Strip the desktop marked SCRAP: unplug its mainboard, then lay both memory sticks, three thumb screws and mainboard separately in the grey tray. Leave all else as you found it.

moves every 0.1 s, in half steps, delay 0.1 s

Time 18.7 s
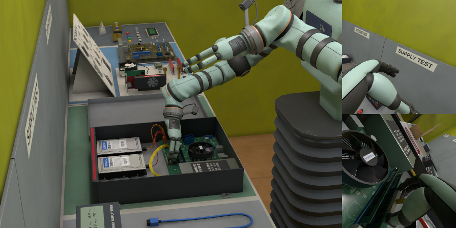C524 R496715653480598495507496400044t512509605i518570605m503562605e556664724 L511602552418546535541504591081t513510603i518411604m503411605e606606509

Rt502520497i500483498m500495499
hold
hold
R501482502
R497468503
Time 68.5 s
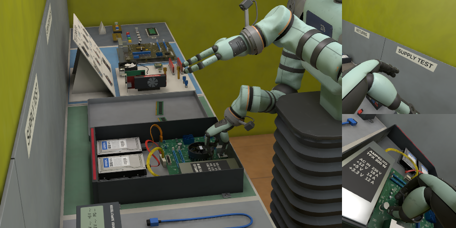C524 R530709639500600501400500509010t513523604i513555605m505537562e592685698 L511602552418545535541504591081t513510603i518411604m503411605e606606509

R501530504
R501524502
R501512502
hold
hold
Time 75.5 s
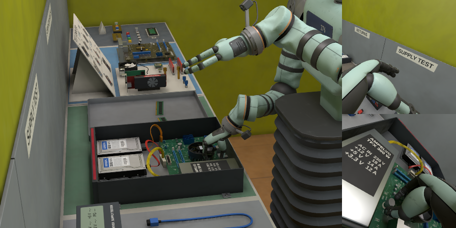C524 R531715642499600500400499510011t514522605i513555605m505537562e594686703 L512602552418545535541504591081t513510603i518411604m503411605e606606509

R500500452
R476498460i501497500
R462498490i501493499
R475496530
R501494552i500499500
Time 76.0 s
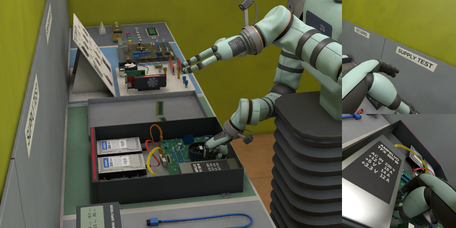C524 R527716636500600500401500510010t512523605i513555605m505537562e590685699 L511602552418545535541503591081t513510603i518411604m503411605e606606509

R528496542e523504536
R543498513t494505499
R530502476t499502500
R505500451
R487498458
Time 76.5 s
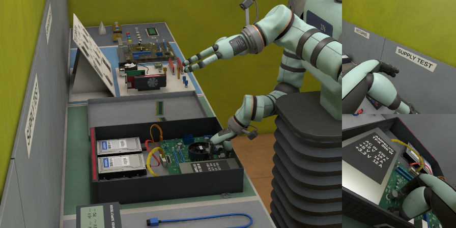C524 R533715641499600500401499510011t512523605i512557606m505537562e594686701 L511602553418546535541504591081t513510603i518411604m503411605e606606509

R481498482
R489496499i500497499
R498494504i500499500
hold
R501498504i500501500
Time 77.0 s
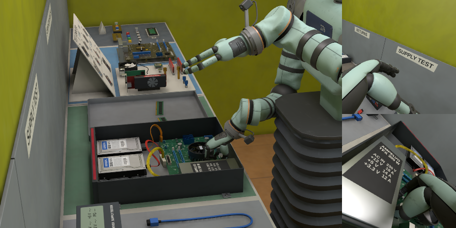C524 R529715635500600500401500510010t513523605i513555606m505537562e592685696 L511602552418545535541504591081t513510603i518411604m503411605e606606509

R498498501
R489498502
R483498507
R491496532e491500529
R505496551
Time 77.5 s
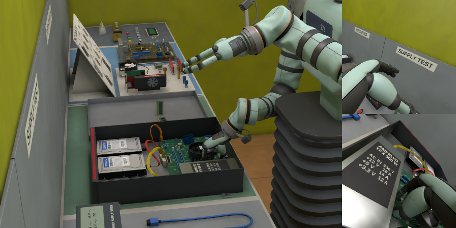C524 R527716636500600500401500510010t513523605i513555605m505537562e590685697 L511602552418545535541504591081t513510603i518411604m503411605e606606509

R529498539t497501499
R542498511t494505499
R530502476t498502499
R503500452
R477498462
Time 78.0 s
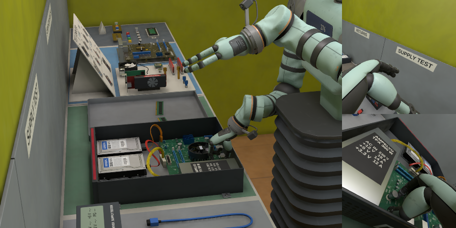C524 R532715639499600500401499510013t512523604i512562606m505537562e594685698 L511602553418546535541504591081t513510603i518411604m503411605e606606509

R461498492i501492499e464494495
R474496528i500497499e478498527
R501496552t501500500i500499500
R528496542t498501500
R543498513t494505499
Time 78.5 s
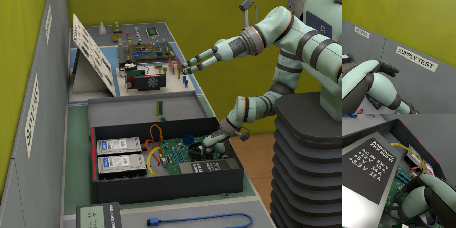C524 R527715640500600500401500510014t517519605i513555605m505537562e591685701 L511602551418545535541504591081t513510603i518411604m503411605e606606509

R530502476t498502500
R503500452
R476496460
R461496489i501492499e464492495
R474496528i500498499
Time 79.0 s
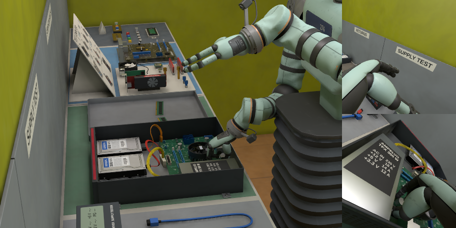C524 R529716636500600500401500510011t512523605i513556606m505537562e590685697 L511602552418546535541504591081t513510603i518411604m503411605e606606509

R501496552
R530498543
R544498514
R530502476
R503500452e484498461
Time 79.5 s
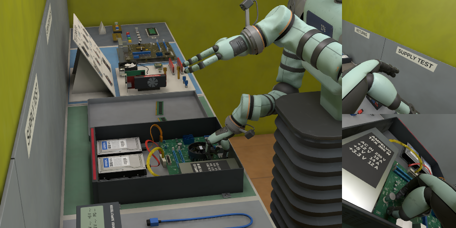C524 R532715642499600500400499510011t513522605i513555605m505537562e595686702 L511602553418545535541504591081t513510603i518411604m503411605e606606509

R476498460i501498500
R460498490i501492500
R474496528i500497500
R502496551i500499500
R530496540
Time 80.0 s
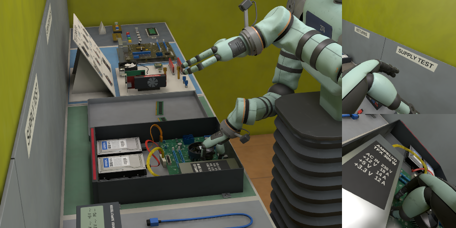C524 R527715639500600500400500510012t517521605i513555606m505537562e591685701 L511602551418545535541503591081t513510603i518411604m503411605e606606509

R543498513
R528502478e510500484
R503500452
R474498461
R461498492i501493499
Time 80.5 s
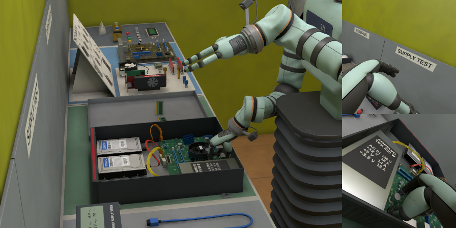C524 R532715638499600500401499510013t512523605i512561606m505537562e593685698 L511602553418546535541504591081t513510603i518411604m503411605e606606509

R477496528i500498500
R504496553
R528496542
R542498511e526504514
R529502475
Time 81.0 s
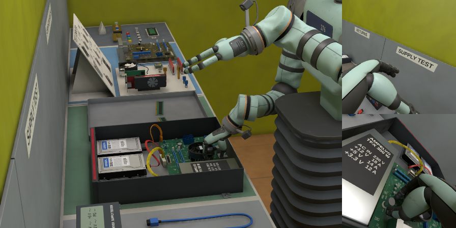C524 R531715642499600500400499510011t513522605i513555606m505537562e595685703 L512602552418545535541504591081t513510603i518411604m503411605e606606509

R503500452
R476498463
R461498492i501493499
R475496530i500498499
R501496552e505504546
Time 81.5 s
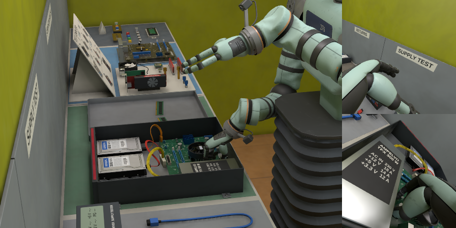C524 R527716636500600500401500510010t512523605i513556606m505537562e590685696 L511602552418546535541504591081t513510603i518411604m503411605e606606509

R527498540
R543500510t497505499
R530502476t500502499
R506500452
R489498460
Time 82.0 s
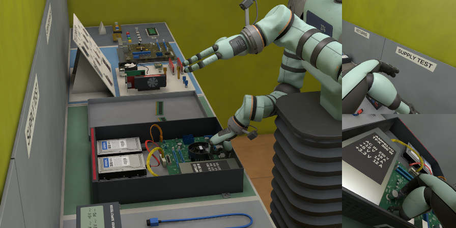C524 R532715639499600500401499510013t512524604i512561606m505537562e594686698 L511602553418546535541504591081t513510603i518411604m503411605e606606509

R481498487i501493499
R489496515e486498515
R501496528i500499500
R504498523
hold
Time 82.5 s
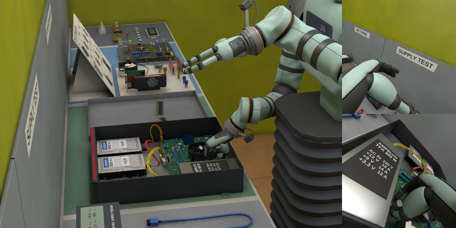C524 R530715638500600500401500510009t513524604i513555605m505537562e592685699 L511602552418545535541504591081t513510603i518411604m503411605e606606509

hold
hold
hold
hold
Rt500503500i501496500
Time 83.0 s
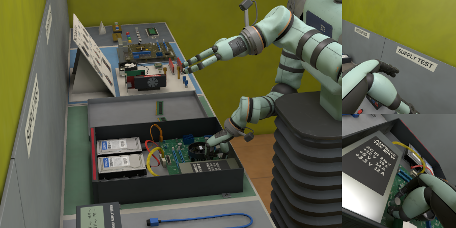C524 R530716639500600500401500510009t513524604i513555605m505537562e592685700 L511602552418545535541504591081t513510603i518411604m503411605e606606509

hold
Ri500496500
Rt500503501i499500500
hold
Rt500504500i500501500
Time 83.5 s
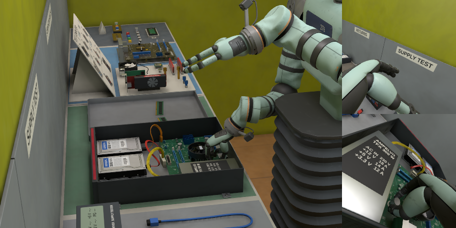C524 R530716639500600500401500510005t513527604i513552606m505537562e592685700 L511602552418546535541504591081t513510603i518411604m503411605e606606509

Rt500501499i500498499
Rt500506498i501492498m500500499
Rt501510496i502487496m500500497
Rt501513496i502486496
Rm500500497
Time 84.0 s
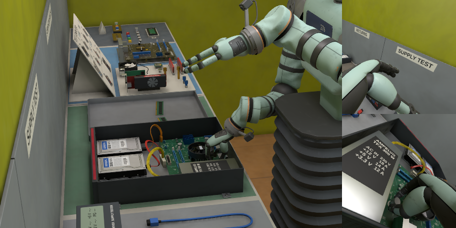C524 R530716639500600500401500510003t513529604i513551605m505537561e592685700 L511602552418546535541504591081t513510603i518411604m503411605e606606509

Rm500500497
hold
Ri502487495m500500497
hold
R501496502500490500500
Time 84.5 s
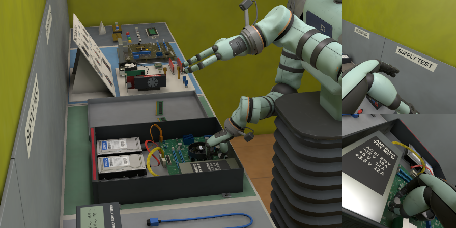C524 R530716639500600500401500510002t513529604i513551605m506537556e592685700 L511602552418546535541504591081t513510603i518411604m503411605e606606509

R503494503500476500500m500500498
R503492503500468500500
R503490503500464500500
R501486502500472500500m500501498
R500482503
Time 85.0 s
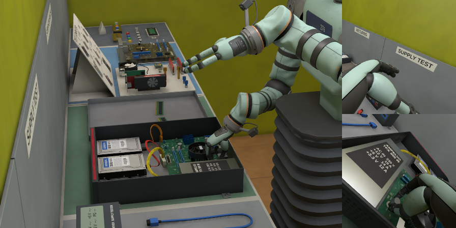C524 R530714639499600501401500483002t513529604i513551605m506537554e587684709 L511602552418545535541504591081t513510603i518411604m503411605e606606509

R501484502497498500500
hold
R501496502500500500500
hold
hold
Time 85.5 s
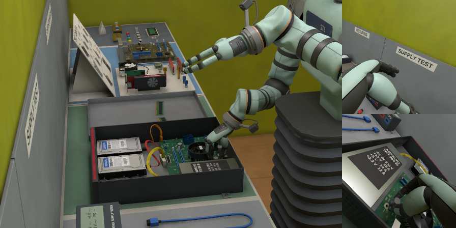C524 R530712639500600500402500482003t513529604i513551605m506538553e587684709 L511602552418545535541504591081t513510603i518411604m503411605e606606509

R501468504497506503500e493498501
R502438506492510507500e488496505
R500420521487516509500e502500506
R497416542482524510500e521504508
R491446577482528510500e543506534
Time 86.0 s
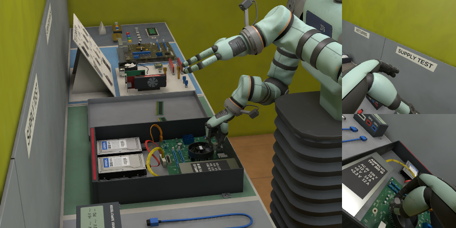C524 R529696643493599490400493495003t513529604i513551605m506538553e588684710 L511602552418545535541504591081t513510603i518411604m503411605e606606509

R484482609481528509500
R482496625480528507500
R482498625480528507500e548478591
R482498622483530507500e547472587
R483500621483530507500e549466580
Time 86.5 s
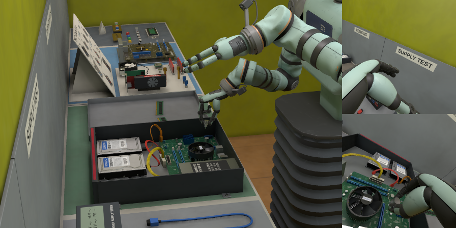C524 R523694675482595475404488524003t513529604i513551605m506538553e601679733 L511602553418546535541504591081t513510603i518411604m503411605e606606509

R483498621481528506500e552462572
R483500621480528507500e552460563
R482506619477530510500e557458553
R484516618471530512500e561462540
R487530607461526516500e562472523
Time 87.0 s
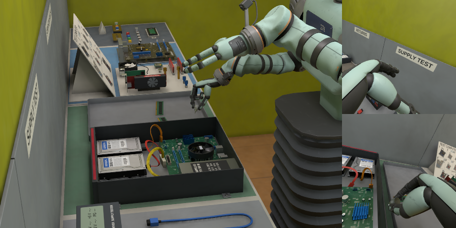C524 R517695708467585460415491551003t513529604i513551605m506538553e616668750 L511602552418545535541504591081t513510603i518411604m503411605e606606509

R491544593455524518500e556486504
R495558576458520518500
R498572558463516519500
R499576533473510515500
R501572507485504510500
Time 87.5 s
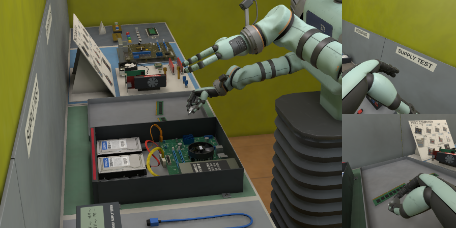C524 R514712726447560440425500566003t513529604i513551605m506538553e625668749 L511602553418546535541504591081t513510603i518411604m503411605e606606509

R502556499t502513496i502488496
R500536497
R500516497500500500500
R502502499
hold
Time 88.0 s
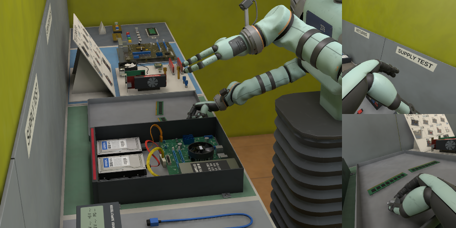C524 R514721726446557438425500566003t514529604i513551605m506538553e623671745 L511602553418546535541504591081t513510603i518411604m503411605e606606509

hold
hold
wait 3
R502498499
hold
hold
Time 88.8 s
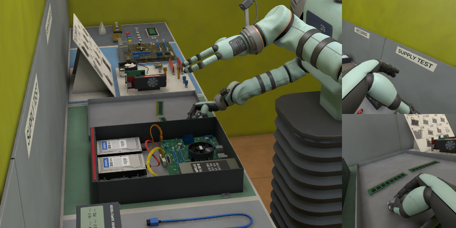C524 R514721725446557439425500566003t514529604i513551605m506538553e623671745 L511602553418546535541504591081t513510603i518411604m503411605e606606509

Rt500509497i501490497
R501496502t500503499i500497499
Rt500499500i500501500
Rt500499500i500501500
Rt500498500i500502500
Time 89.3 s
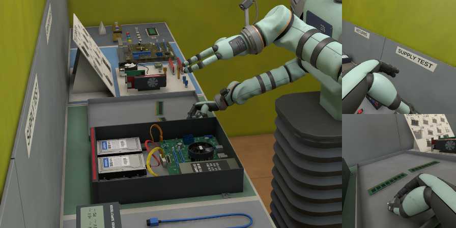C524 R514721726446557439425500566005t514528605i513553605m506538553e624671745 L511602553418546535541504591081t513510603i518411604m503411605e606606509

Rt500498500i500502500
Rt500497500i500503500
Rt500497500i500501500m500500502
Rm500499505
R501494502t499498500m500498506
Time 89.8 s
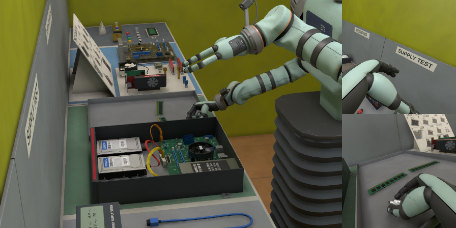C524 R514721726446557439425500566009t514525605i513555605m506538553e624671745 L511602553418546535541504591081t513510603i518411604m503411605e606606509

R509476508m500500503
R516452515503500497500m500499503
R512422514515502490500m500499503
R504400502528500481500e502466538
R493404474539494474500m500500502
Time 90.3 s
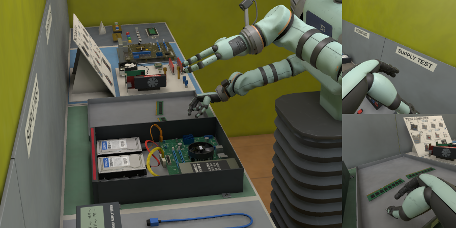C524 R516711728448563442426499567010t513523605i513555605m506536560e627666749 L511602553418546535541504591081t513510603i518411604m503411605e606606509

R483422444541486474500
R473452415541476480500
R466480394539470484500m500501501
R462490387537468484500
R464492386537466484500e378528455
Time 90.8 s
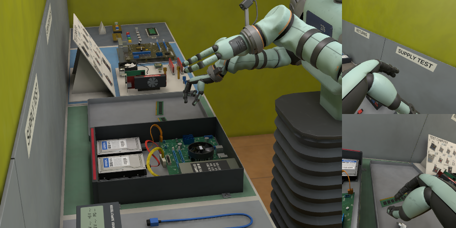C524 R512695711470589465415491552010t513523605i513555605m506536561e608667753 L511602553418546535541504591081t513510603i518411604m503411605e606606509

R465494384538466486500e381522440
R468498387535468485500e389520425
R476516399530476482500e410518419
R486534417524486482500e436516421
R494540444515494484500
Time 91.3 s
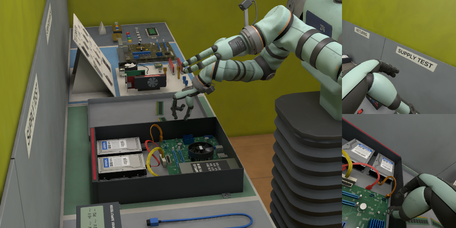C524 R503698678492600494402494521010t513523605i513555605m506536562e575674729 L511602552418546535541504591081t513510603i518411604m503411605e606606509

R501538470508500488500
R504522489
hold
hold
hold
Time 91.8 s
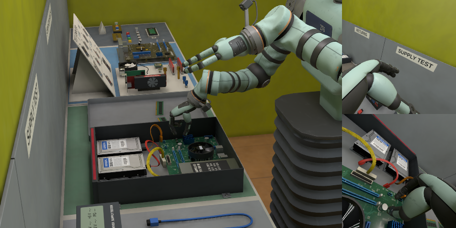C524 R503705672499600500402499520010t513523605i513555605m506536562e573676724 L511602552418545535541504591081t513510603i518411604m503411605e606606509

hold
hold
hold
R501498504
hold
hold
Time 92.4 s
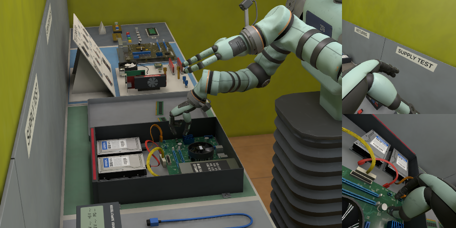C524 R503705672499600500402499520010t513523605i513555605m506536562e573676724 L511602552418545535541504591081t513510603i518411604m503411605e606606509

hold
R501512502
R501526502
R503532500499500498500
R501532502
R501528502
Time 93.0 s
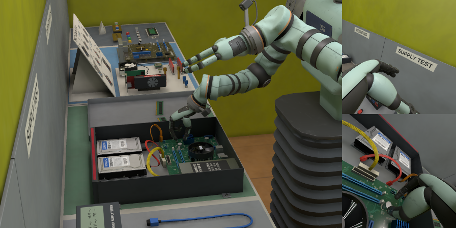C524 R503710672500600500402500520010t513523605i513555605m506536562e574676725 L511602552418546535541504591081t513510603i518411604m503411605e606606509

R503524503
R503512503
R501502502
R501498502
hold
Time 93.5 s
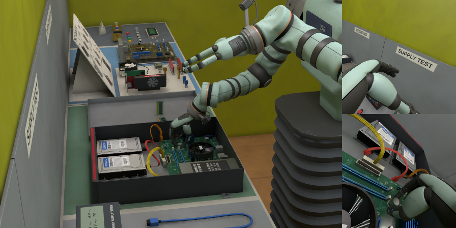C524 R503716672500600500402500520010t513523605i513555605m506536562e575676725 L511602552418546535541504591081t513510603i518411604m503411605e606606509

R502496499
R499496487e488496492
R494498478e483498483
R485498486
R480496504
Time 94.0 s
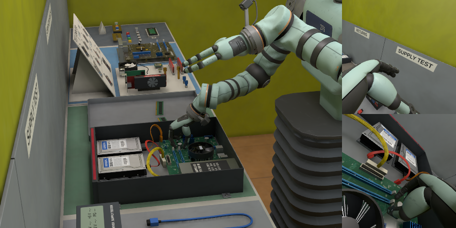C524 R501716669500600500402500520010t513523605i513555605m506536562e572676722 L511602552418546535541504591081t513510603i518411604m503411605e606606509

R491496532
R509496550t500501500
R533498535
R545498506t495506499
R526498472e505510482
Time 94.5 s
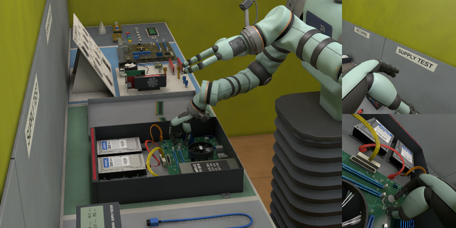C524 R505715675500600499402500520011t513522605i513555605m506536562e577676728 L511602553418546535541504591081t513510603i518411604m503411605e606606509

R498498452t500501500e480504462
R471498464
R458498494i501493499
R478496530
R508496552
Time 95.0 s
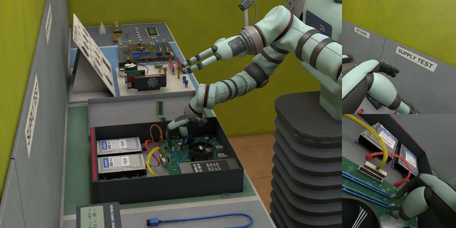C524 R499716670500600500402500520012t513521605i513555605m506537562e571675722 L511602552418546535541504591081t513510603i518411604m503411605e606606509

R533498538
R543498507t495506499
R525498470t498502499e504510480
R496498450
R471496464
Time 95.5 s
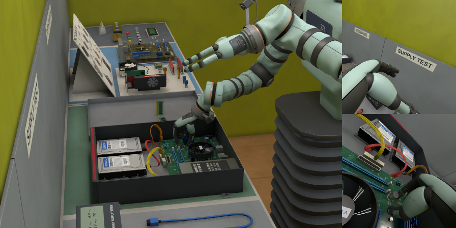C524 R505716671500600500402500521013t512524604i512561606m506537562e575676724 L511602553418546535541504591081t513510603i518411604m503411605e606606509

R461496495
R478496530
R506496553
R533498538500500500500e525498534
R543498507t496506499
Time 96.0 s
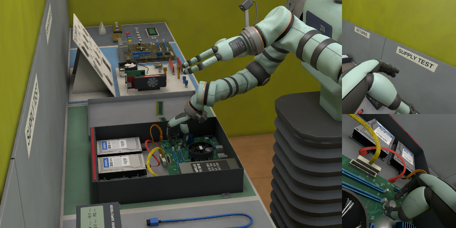C524 R503715675500600500402500520012t513521605i513555605m506537562e575675728 L511602552418545535541504591081t513510603i518411604m503411605e606606509

R525498470t499502500
R498498449
R473498463
R461498495
R477496531
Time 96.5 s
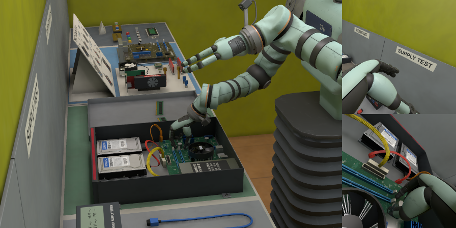C524 R500716669501600500402501520010t512523605i513555605m506537562e572676722 L511602552418546535541504591081t513510603i518411604m503411605e606606509

R506496553e510488545
R533496538
R543498507t496505499
R525498470
R498498449t500501500
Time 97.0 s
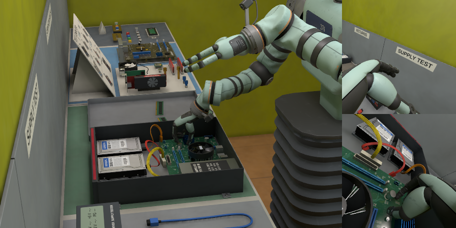C524 R506716674500600500402500520011t512523605i512557606m506537562e576676726 L511602553418546535541504591081t513510603i518411604m503411605e606606509

R471498461
R459498493
R478496533e486484526
R506496553
R533496538
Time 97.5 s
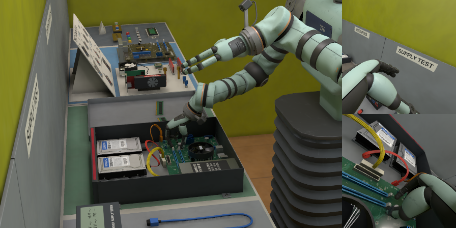C524 R500716672500600500402501520013t517520605i513555605m506537562e572675724 L511602551418545535541504591081t513510603i518411604m503411605e606606509

R545496509t495505499
R526498472
R496500450t500501500
R470498463
R459498493
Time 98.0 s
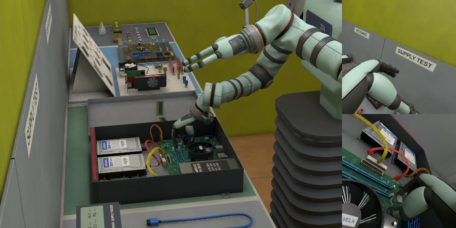C524 R504716670500600500402500520012t512523605i512559606m506537562e575677724 L511602553418546535541504591081t513510603i518411604m503411605e606606509

R478496530e484484524
R508496552
R533496538
R545496509t495505499
R526498472
